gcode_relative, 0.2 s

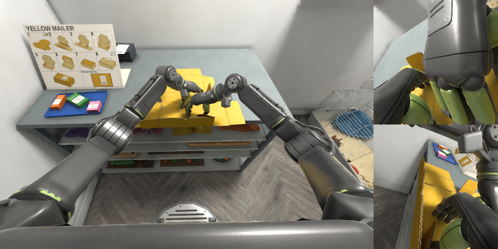R 511 -48 29, -14 19 -97, 32 94 14, 45, tips 14 17 124, 21 77 126, 4 77 125, -12 78 122, -28 80 110. L 616 -36 15, 3 -3 -100, -50 87 -4, 96, tips 16 14 122, 21 -104 125, 4 -106 125, -13 -107 122, -28 -103 103. Base. Head -1 54. Camera 93 -2 536, 59 -1 -81, -2 -100 0

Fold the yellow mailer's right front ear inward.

T1 G91 G1 X-6.8 Y4.3 Z-0.3 A0.0 B0.3 C2.2 S44.1
T1 M100 (thumb) 1.3 0.4 0.1
T2 G91 G1 X0.0 Y0.0 Z0.0 A0.0 B0.0 C0.0 S89.5
